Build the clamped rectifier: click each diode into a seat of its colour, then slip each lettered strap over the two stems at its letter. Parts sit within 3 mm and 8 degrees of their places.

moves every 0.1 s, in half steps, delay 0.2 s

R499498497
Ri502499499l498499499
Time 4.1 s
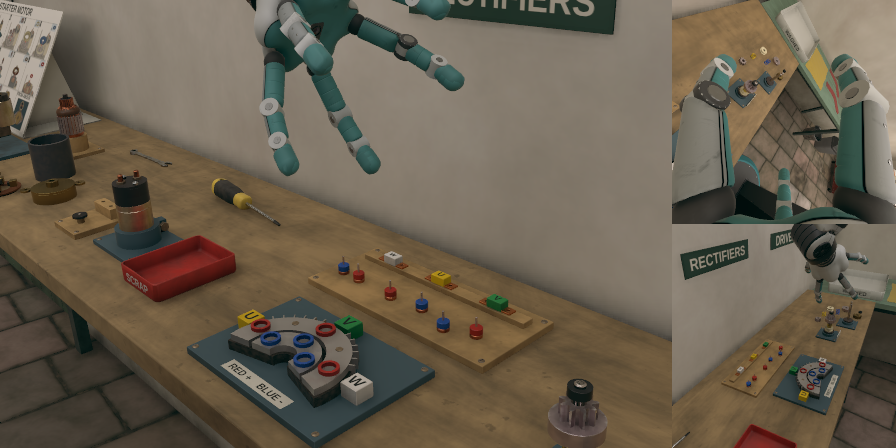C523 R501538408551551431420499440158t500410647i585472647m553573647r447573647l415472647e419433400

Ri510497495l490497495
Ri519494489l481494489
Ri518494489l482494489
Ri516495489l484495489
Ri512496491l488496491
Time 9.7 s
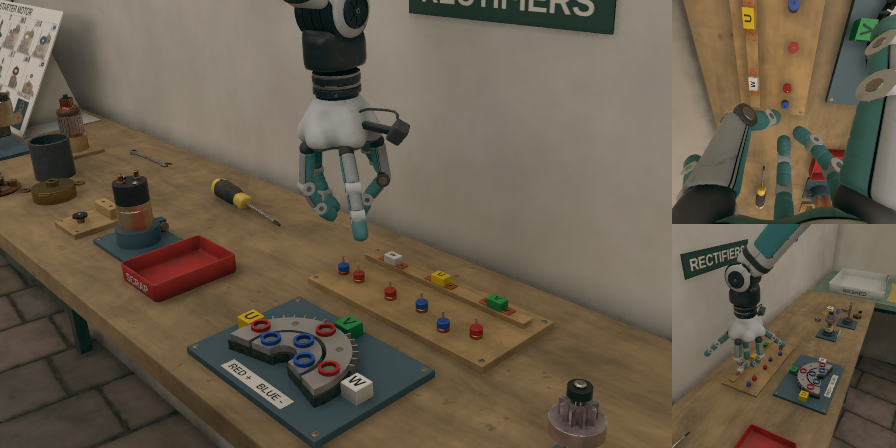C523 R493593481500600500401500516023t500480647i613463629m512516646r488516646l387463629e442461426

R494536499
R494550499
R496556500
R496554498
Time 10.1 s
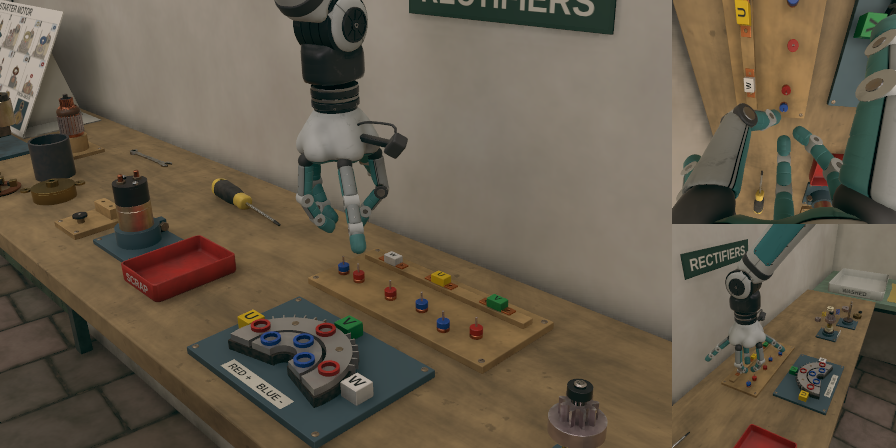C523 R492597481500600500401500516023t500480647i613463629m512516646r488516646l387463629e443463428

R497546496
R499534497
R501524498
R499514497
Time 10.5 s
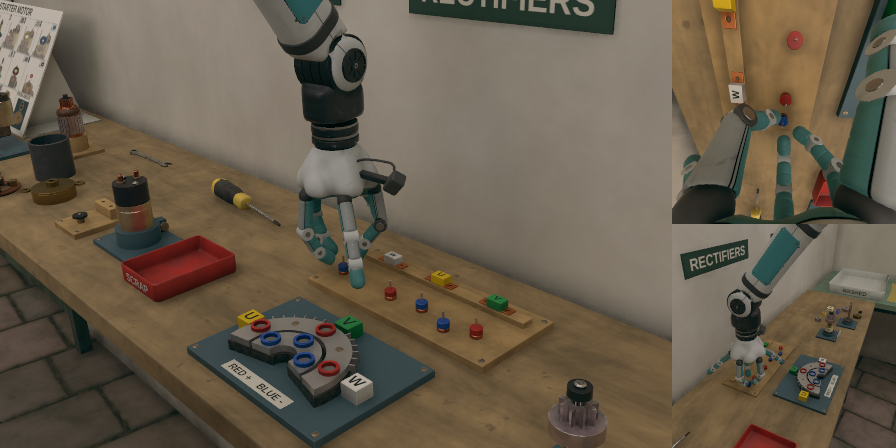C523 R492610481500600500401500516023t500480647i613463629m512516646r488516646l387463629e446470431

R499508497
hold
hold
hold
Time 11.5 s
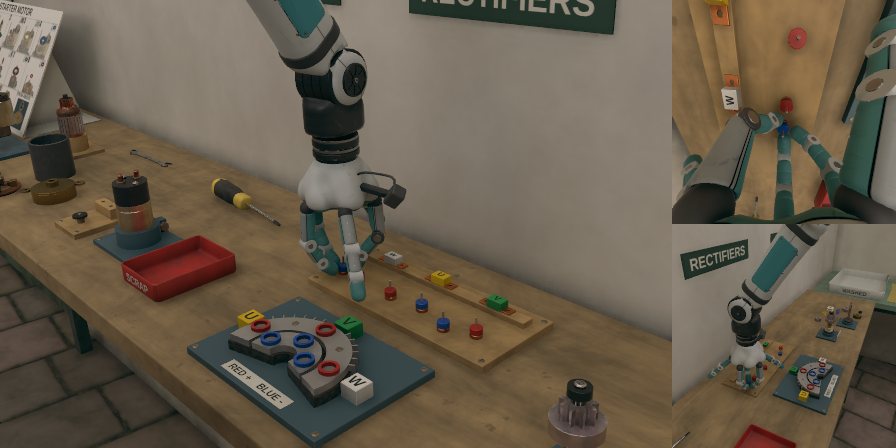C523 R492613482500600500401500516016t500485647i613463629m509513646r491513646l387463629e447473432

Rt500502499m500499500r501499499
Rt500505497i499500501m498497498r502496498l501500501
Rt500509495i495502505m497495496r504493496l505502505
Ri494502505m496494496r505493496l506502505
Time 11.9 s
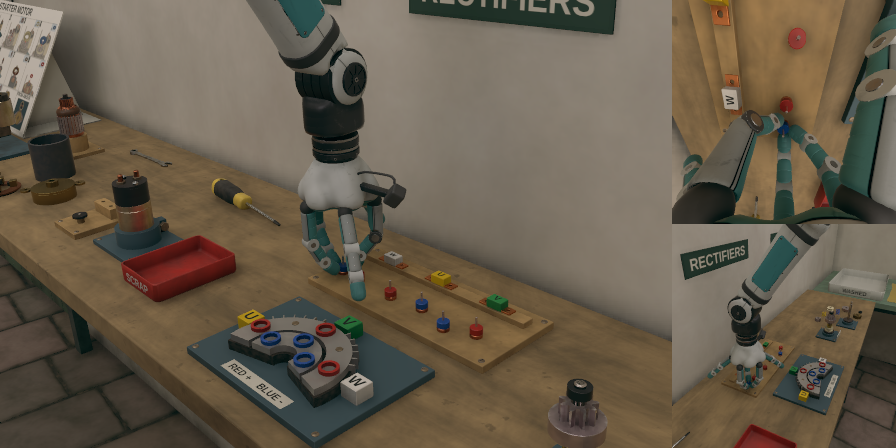C523 R492613482500600500401500516013t500486647i613463629m508511647r491513647l387463629e447473432

R499492497i494502505l506502505
R500482496i494502505m496495497l506502505
R498464490i494502505l506502505
R495446478500502500500i494502505l506502505
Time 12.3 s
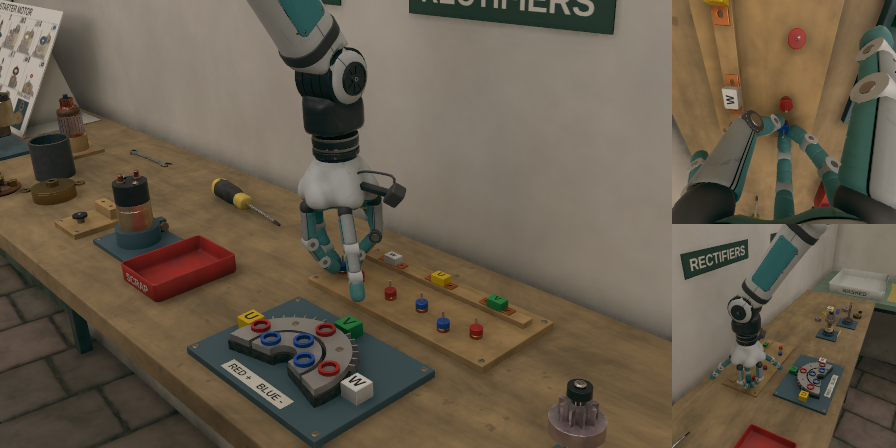C523 R492613482500600500401500516011t500487647i607465634m508511646r492512647l393465634e446472432

R491442455500506500500i494502504l506502504
R484450428500508500500
R479466407499508502500t500509495i497501502r504493496l503501502
R478482400499510502500i496501503m496495496l505501503
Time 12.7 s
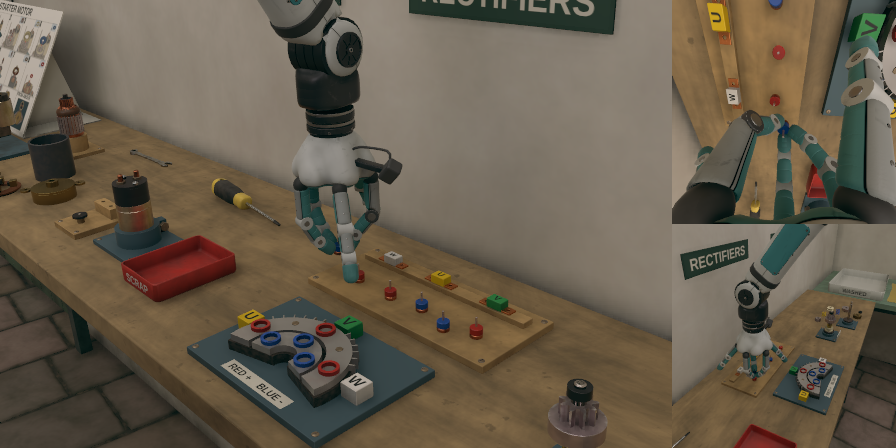C523 R491603477501600500402501518011t500487647i601467639m508511646r492512647l399467639e444464427

R477494397500512500500i495501503
R477498397500510500500i498501501r505492495l503501502
R476500399500510500500i502500499l502501501
R479502403500510500500i500500499
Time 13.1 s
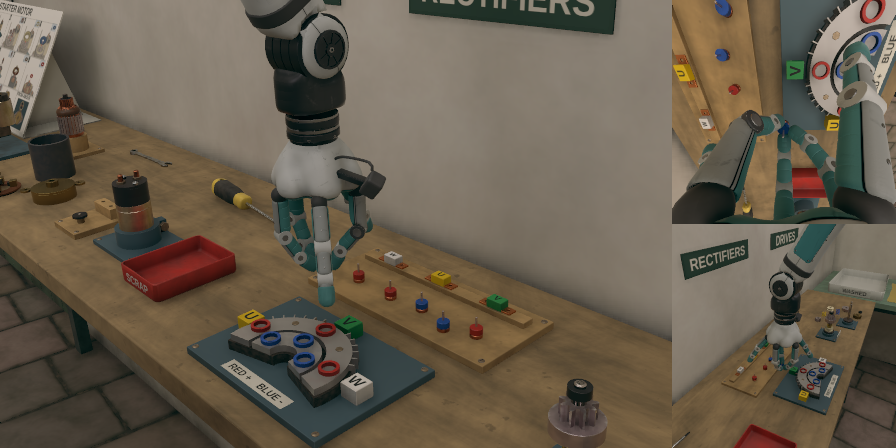C523 R485599454500600500404500527011t500487647i595469643m508511646r492512647l405469643e442453417

R482508415499508502500
R485514435i499500500l501500500
R491516460498502499500i496501502l502501501
R495512482i495502502
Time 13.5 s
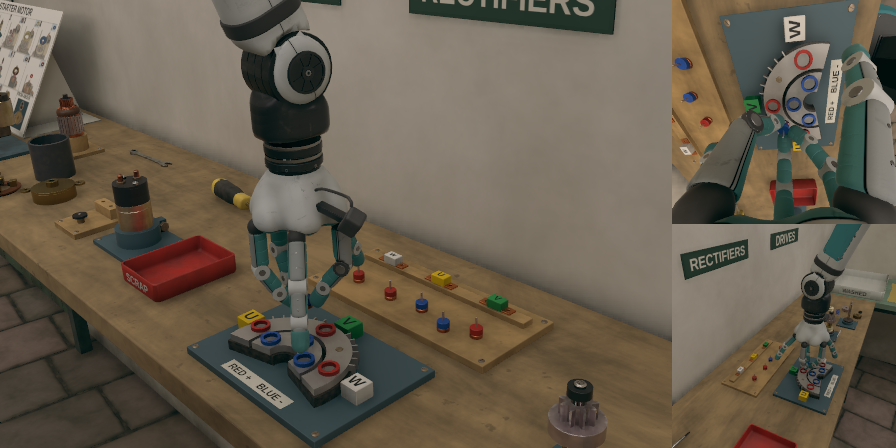C523 R481600436500600501405500532011t500487647i595469643m508511646r492512647l406470643e442447408

R498506495l503501501
R499502497
hold
hold
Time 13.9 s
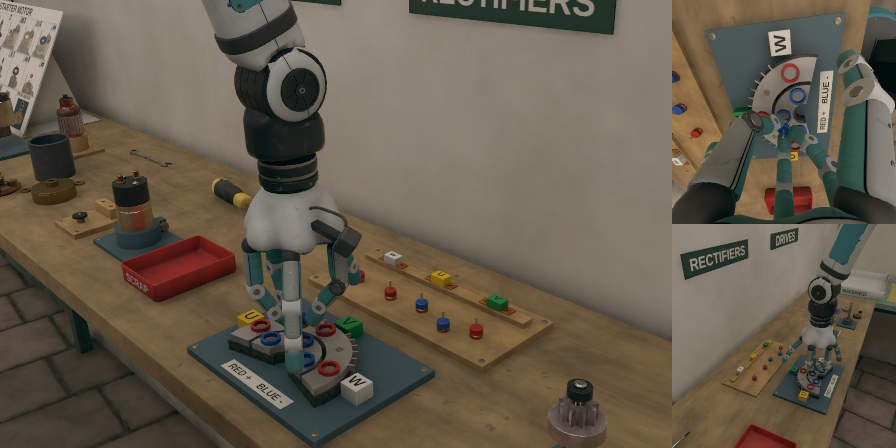C523 R480602431500600500406500533011t500487647i590471644m508511646r492512647l409470644e443448407

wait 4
R498506499
R498512499
R498516499
R498516499
R501512498
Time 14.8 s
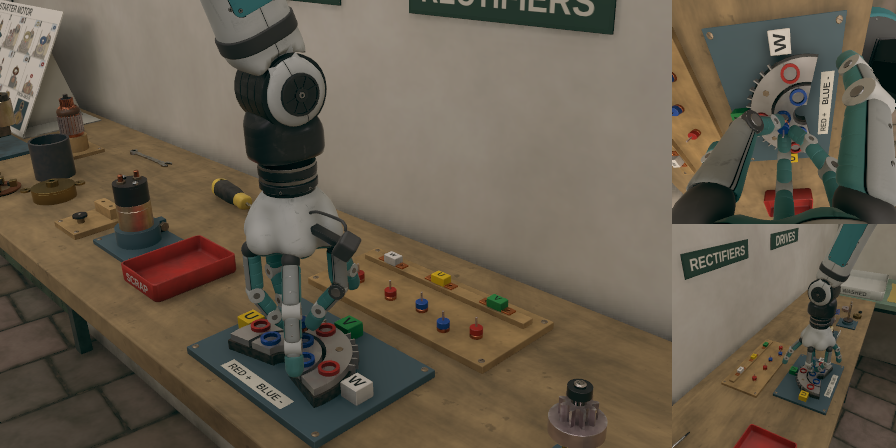C523 R480604431500600500406500533011t500487647i589471645m508511646r492512647l410471645e444449408

R501506498
R499504497
R499504497
R499504497
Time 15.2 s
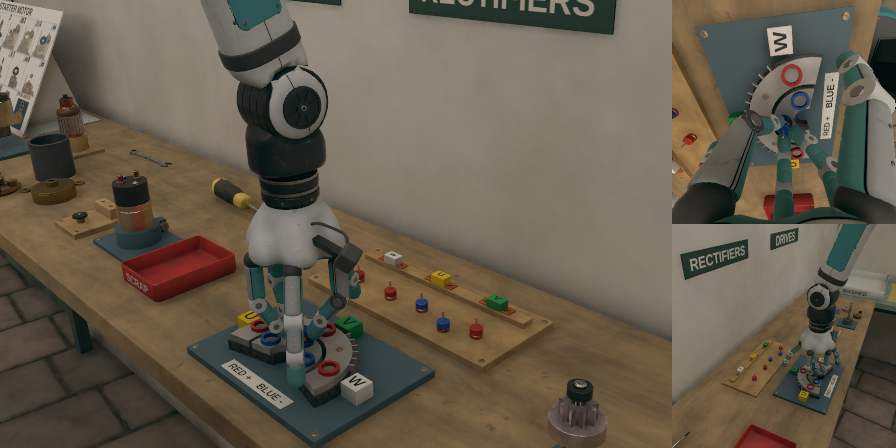C523 R480607431500600500406500533011t500487647i589471645m508511646r492512647l410471645e446451409

hold
hold
hold
hold
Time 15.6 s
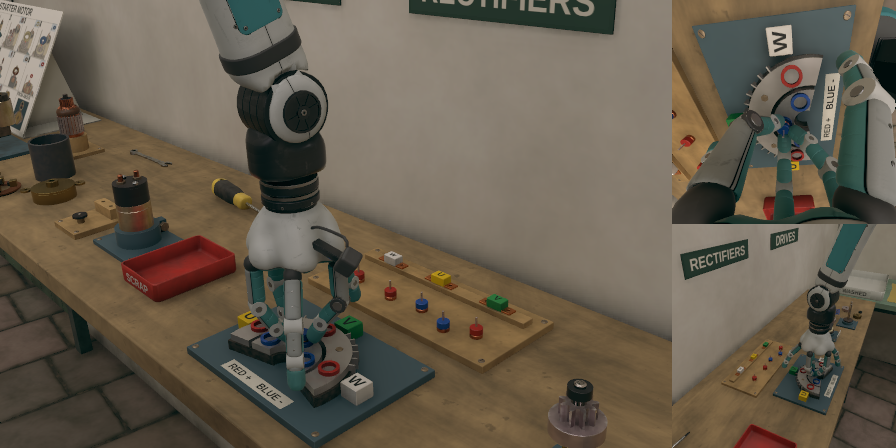C523 R480608431500600500406500533011t500487647i589471645m508511646r492512646l410471645e446451409

Rt500505498m497498499r502496498
Rt500499500m500499500r500499500
Rm500501500r500501500
Rm501501500r500501500
Rt500500499r499501499
Rt500499500i502499499m501501500l498500499
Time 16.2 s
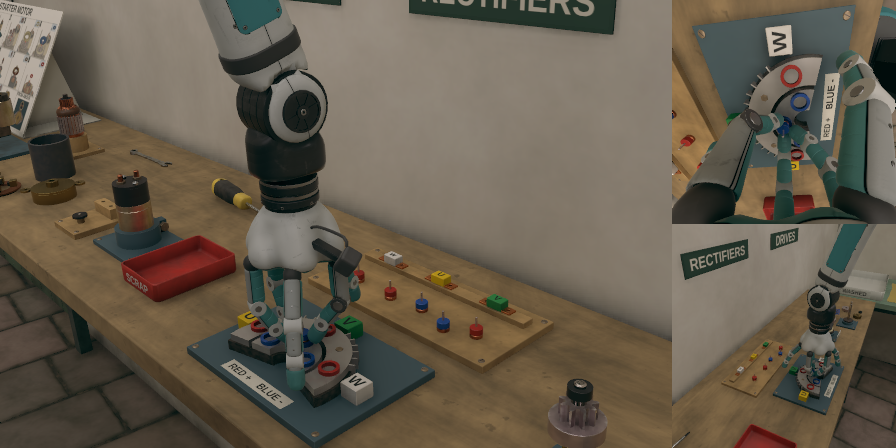C523 R480608431500600500406500533013t500486647i589471645m508511646r491513647l410471645e446451409

Rt500496500m502503500r497503500
Rt500496500r498502500
Ri507498497m501502500l493497497
Ri512496493l486495492
R498492499i513496492l485495490
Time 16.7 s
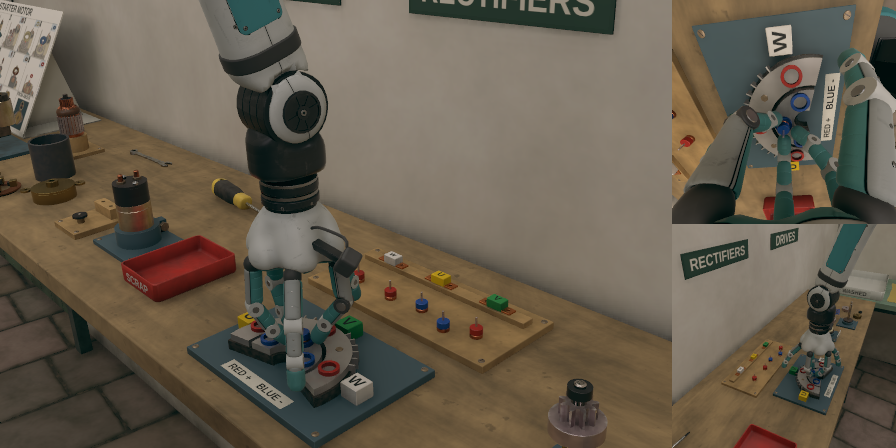C523 R480608431500600500406500533019t500483647i591471644m510514646r489515646l409471644e446452409

R498484499i513496491
R499476497i510497492l491497493
R499472497i508497494m501500500l493498494
R501478498
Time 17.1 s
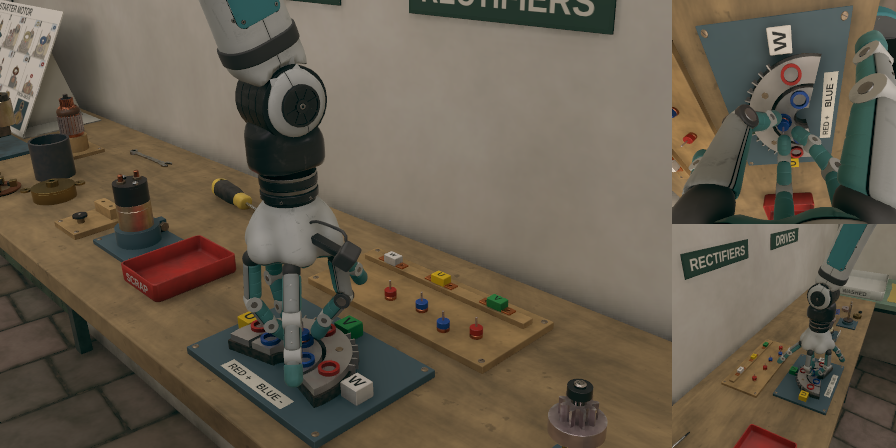C523 R480606431500600500406500533021t500481647i606466635m510514646r489515646l394466635e445450408

R499490497i503499497
Rl499499499
hold
hold
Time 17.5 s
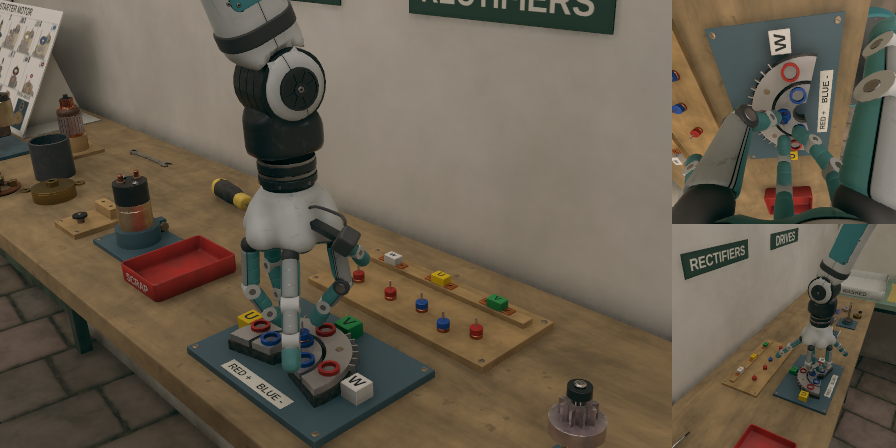C523 R480602431500600500406500533021t500481647i612464630m511514646r489515646l388464630e443448407

Rt500509500m495494500r505493500
hold
Rt500507500
hold
hold
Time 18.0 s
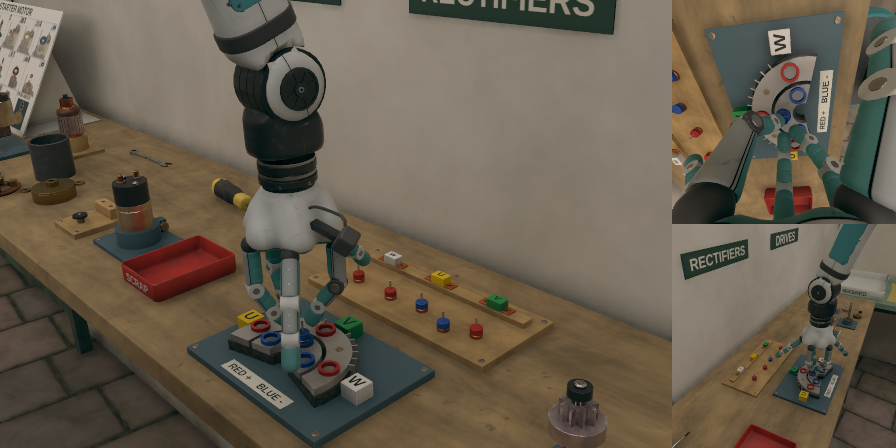C523 R480602431500600500406500533011t500488647i612464629m508511647r492512647l387463629e443448407

Rr501499500
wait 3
R501508498
R501518498
R499524497
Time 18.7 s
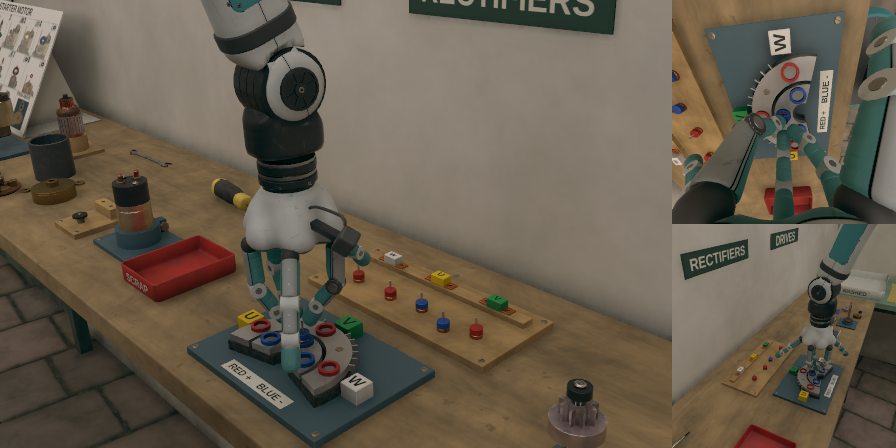C523 R480603431500600500406500533006t500490647i612464629m507509647r493509647l387463629e443448407

R499524497
R499522497
R497526496m498499500r502499500
R498528495m497499500
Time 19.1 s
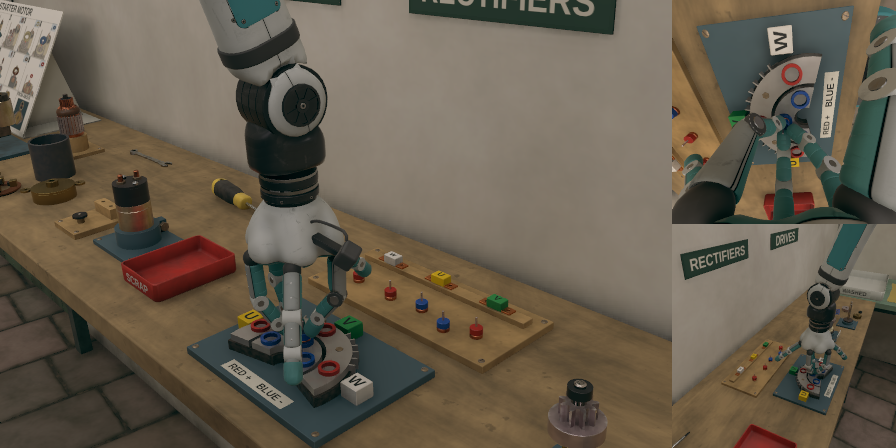C523 R480606432501600500406501533005t500490647i612464629m507508647r494508646l387463629e445450409

R500524496m495499500r501500502
R500508496t500499500m493500499
R500492496m492500498r502499502
R500476496m491500497r502500502
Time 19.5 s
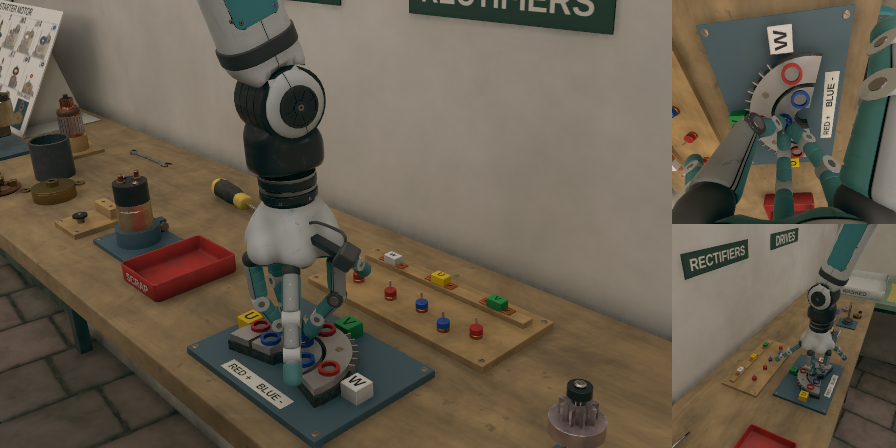C523 R480606432501600501406501533005t500490647i612464629m507508648r494508646l387463629e446451409

R499462497t500501500m500500499r501500499
R499466497m501499499
R497480496
hold
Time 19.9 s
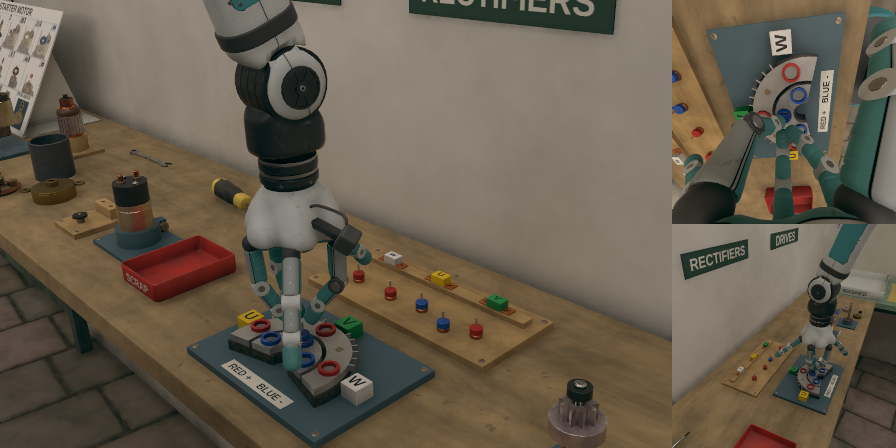C523 R480601431500600500406500533005t500490647i613464629m505509647r492508648l387463629e443448407

hold
hold
R507498504500502500500t500497500m501502500r499503500
R517496511500506500500t500493500m503505500r497506500
R534496521500512500500t500490500m505507500r496508500
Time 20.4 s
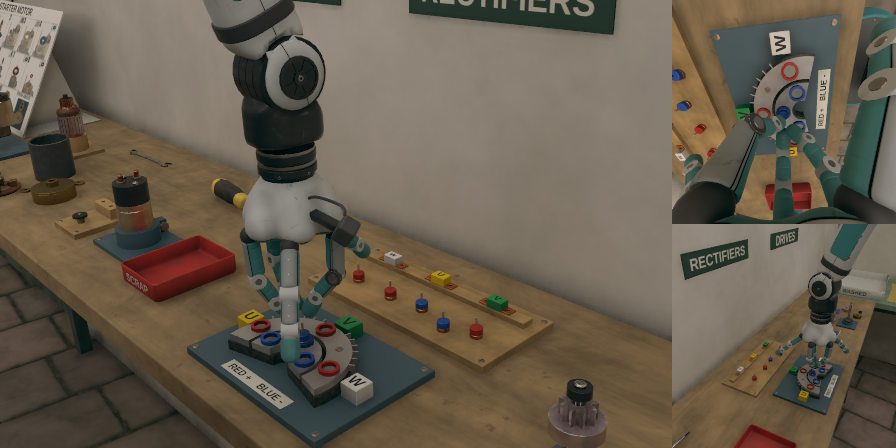C523 R480600431500600500406500533005t500490647i613464629m507508647r493508647l387463629e441446406

R551498532502518501500m504506500
R565500541502526501500
R572498544500532500500
R574498545500536500500
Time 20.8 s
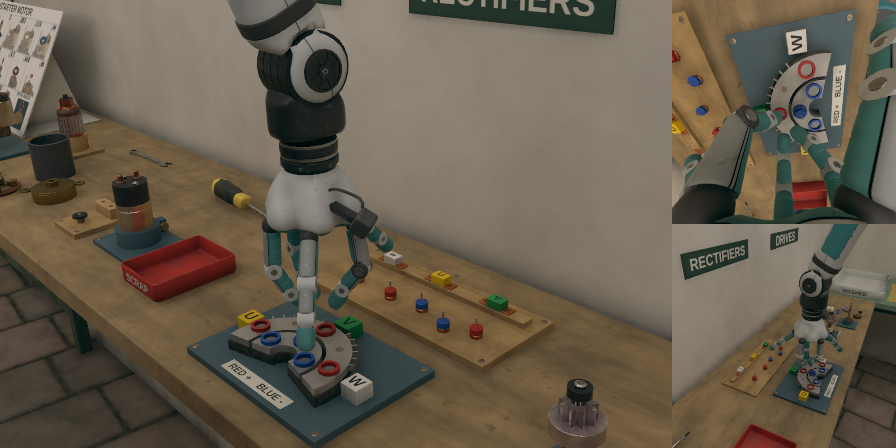C523 R485599435500600500408500539018t500483647i613464629m510513647r490513647l387463629e444449407

R573502547501536498500
R571508546501534498500
R568514543500530500500
R551522532500522500500
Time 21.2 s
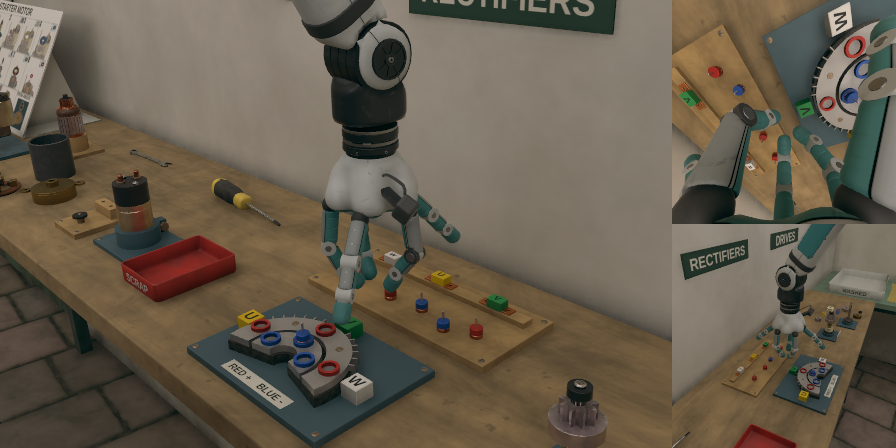C523 R503600446500600500422500563024t500480647i613464629m512516647r489516647l387463629e450457412

R533526519501514498500
R514520507
R504512502
hold
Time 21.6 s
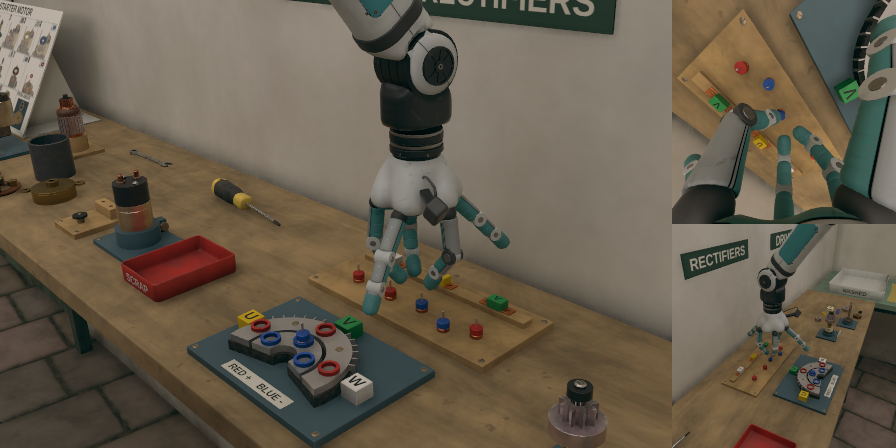C523 R514604453499600499434500575024t500480647i613464629m512516647r489516647l387463629e456467416

hold
hold
hold
hold
R499508497
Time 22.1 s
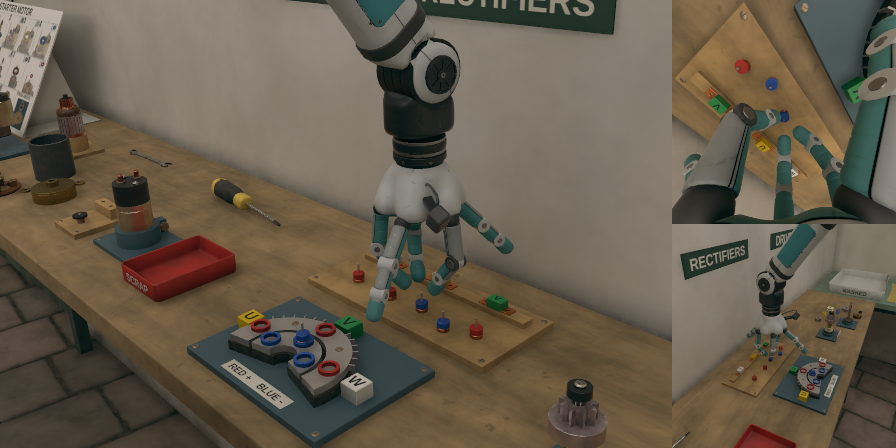C523 R515606454500600500435500576024t500480647i613464629m512516647r489516647l387463629e457469416

R499520497
R499526497
R499522497
R499518497
R498512499
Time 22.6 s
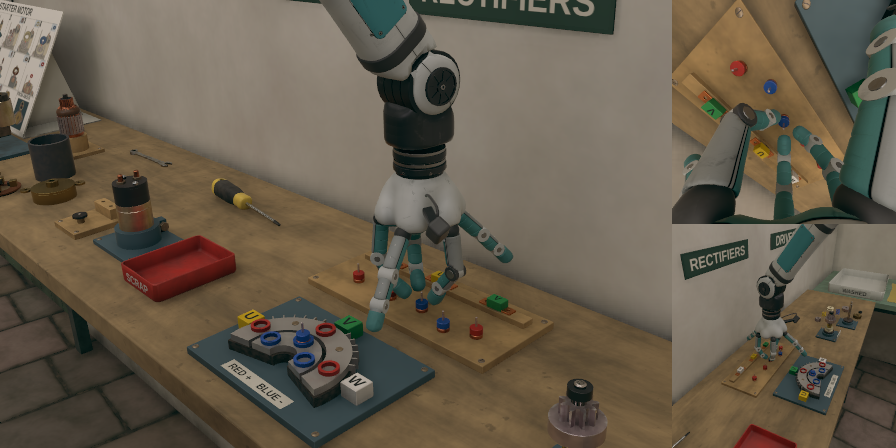C523 R515610454500600500435500576024t500480647i613464629m512516647r489516647l387463629e458471417

hold
R499500497
hold
hold
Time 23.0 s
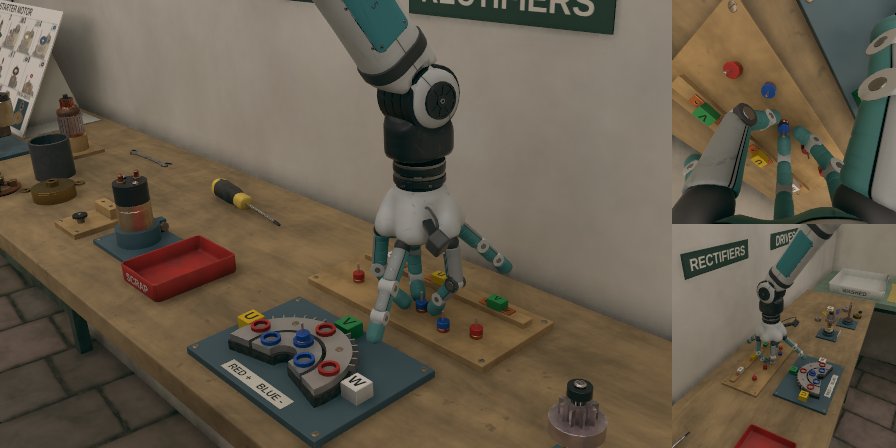C523 R515613454500600500435500576024t500480647i613464629m512516647r489516647l387463629e459473418

Rt500502500m498498500r502498500
Rt500505500m497496500r503495500
Rt500505500m497496500
Rt500505500m496495499r504494499
Rt500505500m496495499r504494499
Rt500501500m497495500r501499499
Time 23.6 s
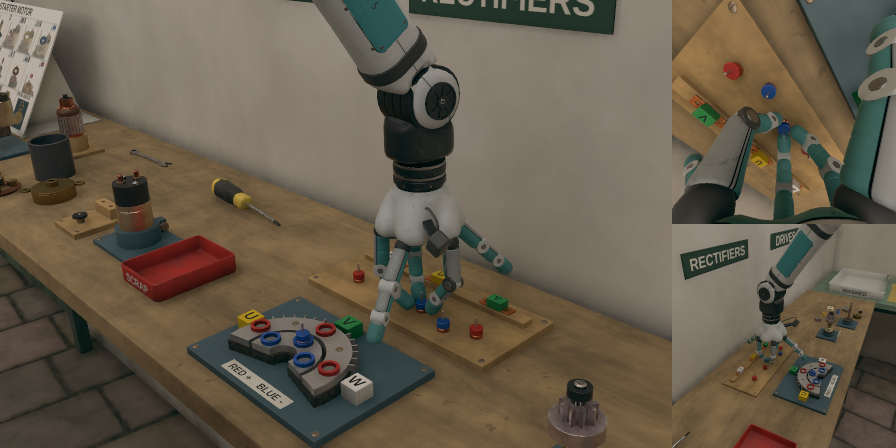C523 R515613454500600500435500576015t500484647i613464629m509513647r491512647l387463629e459473418

Rt500503498i500500501m498498499r502497498
Rt500506496i498501502m497496496r504495496l502501502
Rt500509495i494502505m496495495r505493496l506502505
Rt500507496i494502505m497496496r504495496
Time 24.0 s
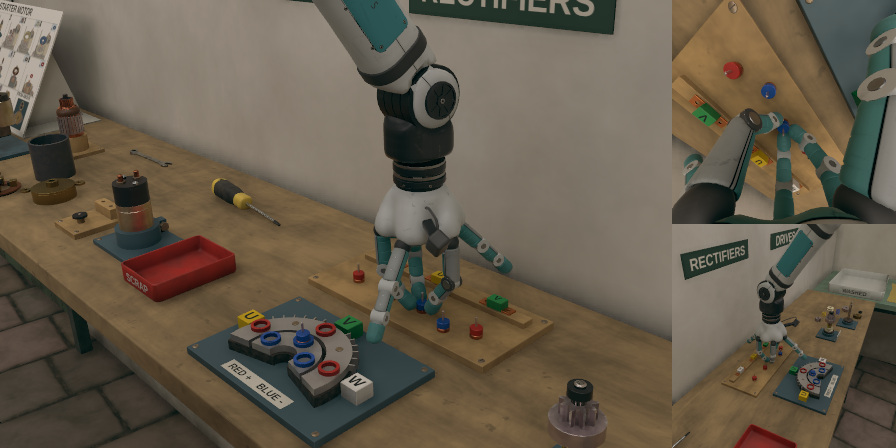C523 R515613454500600500435500576012t500485647i613463629m508510648r492511647l388463629e459473418

R499496497i494502505r503495497l506502505
R499486497i494502505l506502505
R497472496500502500500i494502505l506502505
R488452488500508500500i494502504l506502504
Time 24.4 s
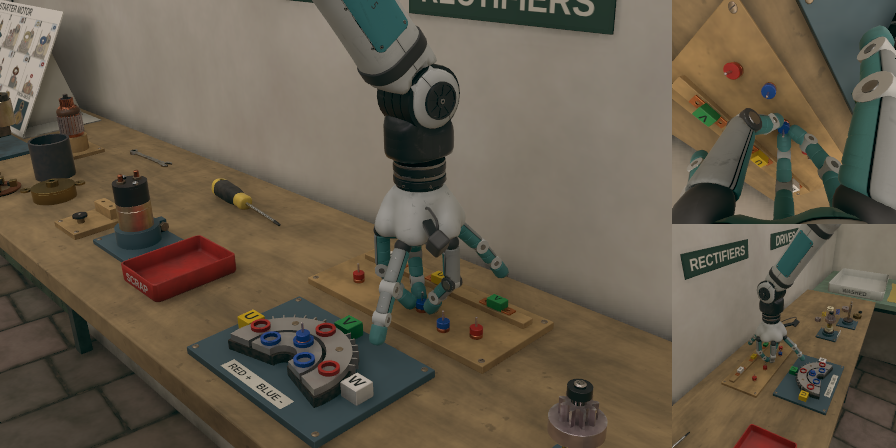C523 R515613454500600500435500576011t500486646i606466635m508511646r492511647l394465635e459473417

R474440476500516500500i494502504r504494497l506502504
R456444458500526500500i493502504l505502504
R442460445500534500500t500507496i493502504r504494496l506502504
R439478439502538501500i493502504m496495497l504501502
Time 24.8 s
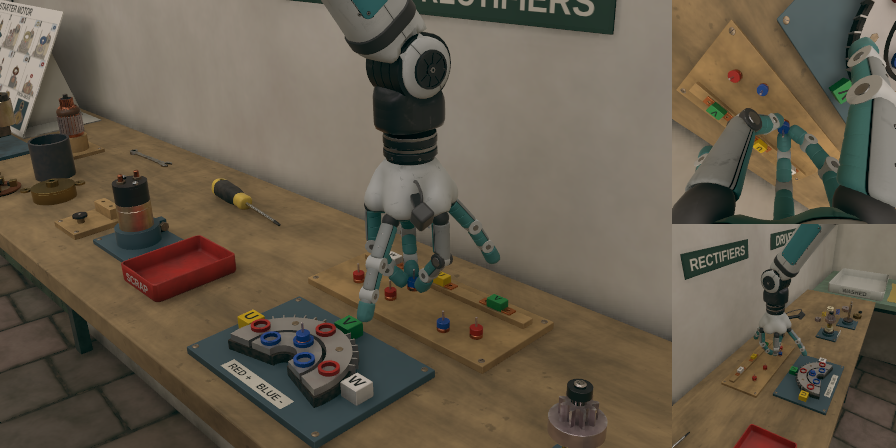C523 R511603451501600500442501581011t500486646i599468640m508511646r492511647l401468640e455465415

R438490440501538503500t500508496i493502503m496494497r504493496l500500499
R440498441499538502500r504493496l500500499
R440500441500538500500l503501501
R436502439500538500500t500509495l506502503
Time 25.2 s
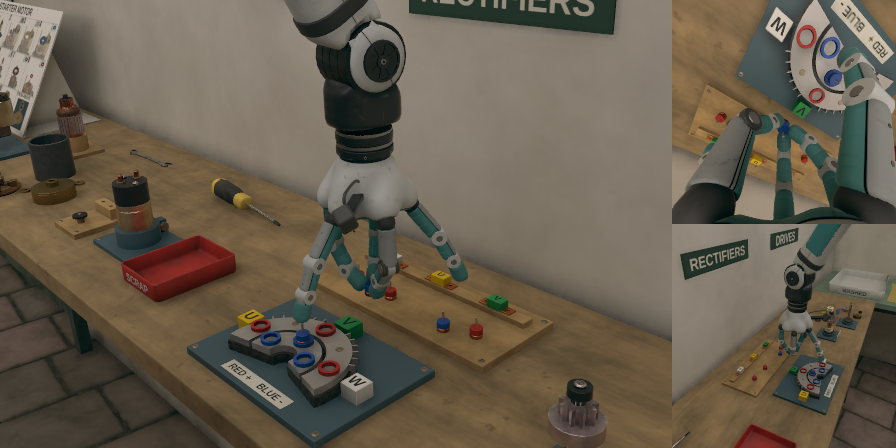C523 R500599440500600500463500593011t500486646i592470644m508510646r492510647l405469643e449453408

R434504439499534502500
R445510448499526502500
R460514460500518500500
R478514476500510500500
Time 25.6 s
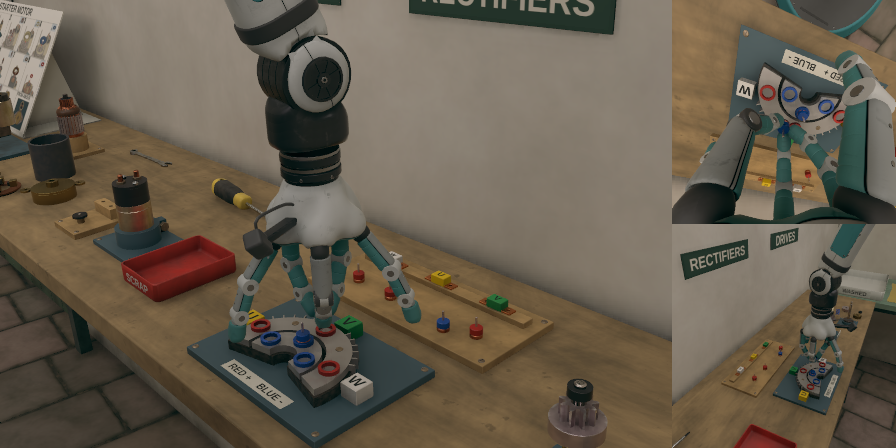C523 R484600426500600500493500600011t500486646i589471645m508510646r492510647l410470644e444447403

R491510491
hold
hold
R499498497
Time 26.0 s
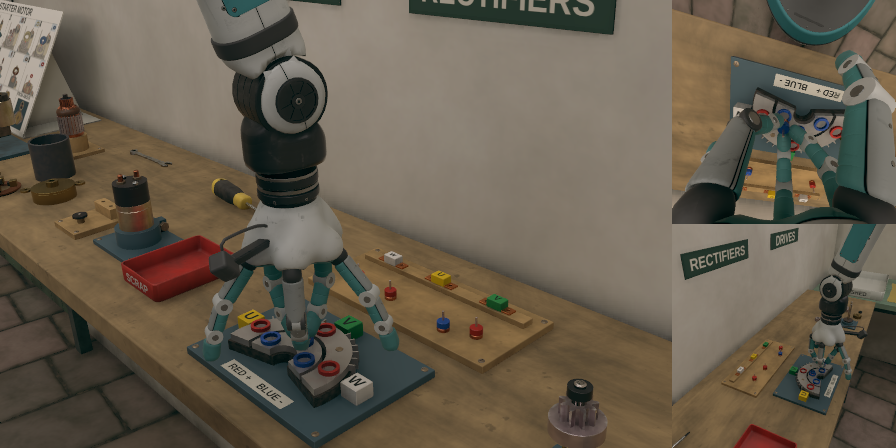C523 R480603422500600500499500600011t500486646i589471645m508510646r492510647l410471645e444447402

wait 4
R500506500
R500514500
R500518500
R501516498
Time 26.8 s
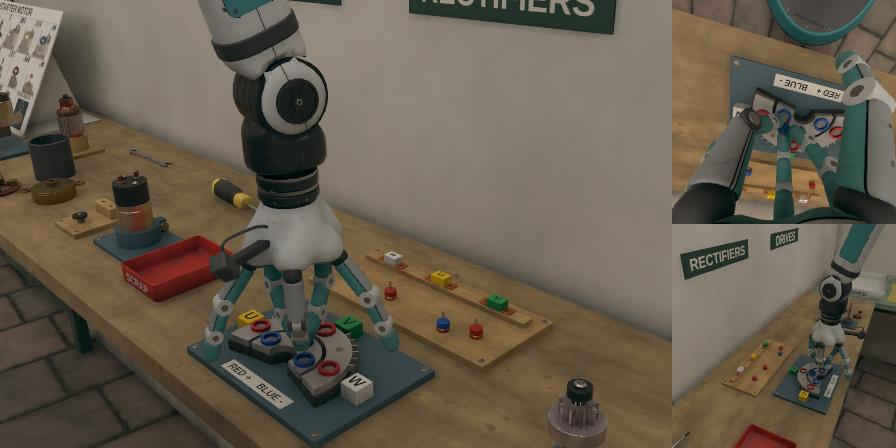C523 R481603422500600500499500600011t500486646i589471645m508510646r492510647l410471645e445447402

R499512497
R499508497
R499504497
R499502497
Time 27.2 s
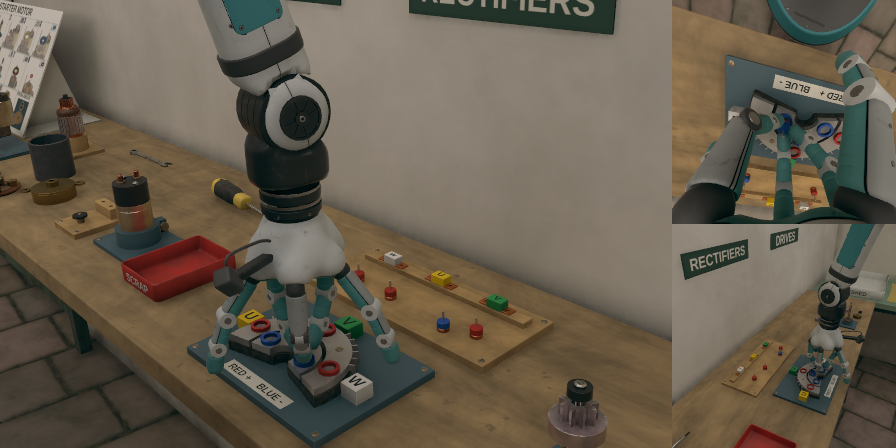C523 R481607422500600500499500600011t500486646i589471645m508510646r492510647l410471645e447450404

hold
R498500499
hold
hold
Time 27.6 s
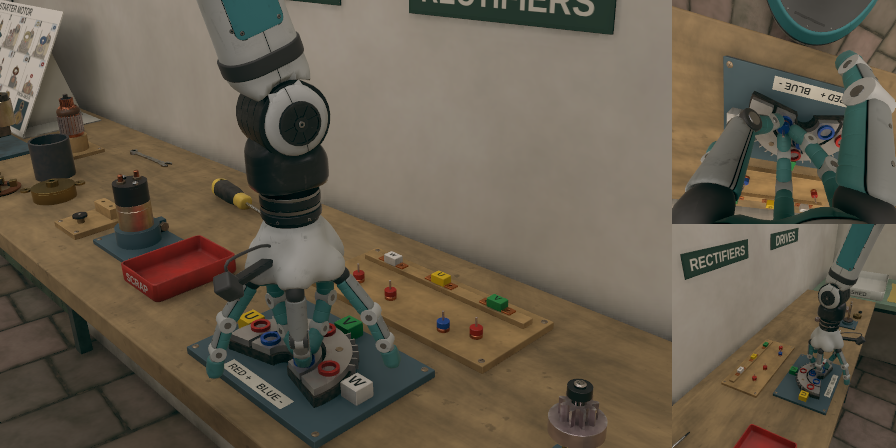C523 R481608422500600500499500600011t500486646i589471645m508510646r492510647l410471645e448450404

hold
Rt500504498m498497498r502496498
Rt500499500m500499500r500499500
Rm500501500r500501500
Rm501501500r499501500
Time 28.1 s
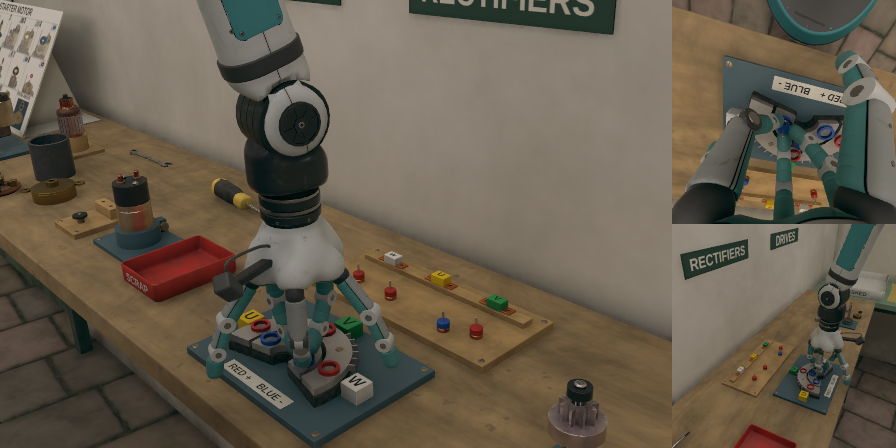C523 R481608422500600500499500600011t500486646i589471645m508510646r492510647l410471645e448450404

Rt500500499m501501500
Rt500499500i502499499m501502500r499502500l499500499
Rt500496500i503499499m502503500r497503500l497499499
Rt500497500r498503500
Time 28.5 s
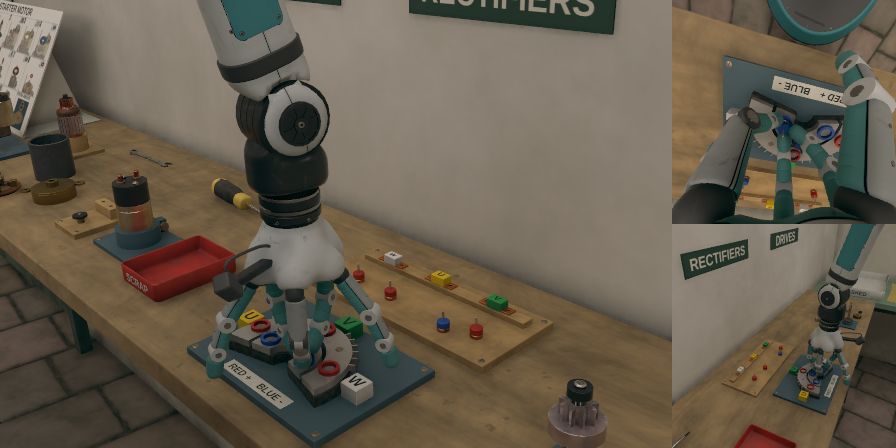C523 R481608422500600500499500600014t500484647i589471645m509512647r491512647l410471645e448450404

Ri509497495l490497495
Rt500501500i515495491l487496492
R499494497t500501500i516495490l485495489
R499484497i513496491l488496490
